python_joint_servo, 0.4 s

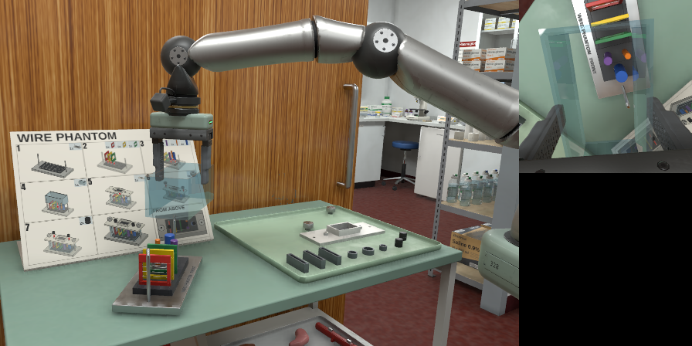R joints 26 57 20 44 -17 81 -79, 702 -218 1065, 0 0 -100, 92 -38 -1, 81. Torso joints 588. Base. Camera 739 643 1242, -21 -96 -19, -98 21 4
arm.servo_j([0.448, 1.003, 0.350, 0.772, -0.294, 1.408, -1.382])
arm.gripper.move(0.081)
torso.move(0.588)
base.move(0.000, 0.000, 0.000)

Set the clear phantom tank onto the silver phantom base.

arm.servo_j([0.352, 1.137, 0.356, 0.620, -0.325, 1.417, -1.460])
arm.gripper.move(0.071)
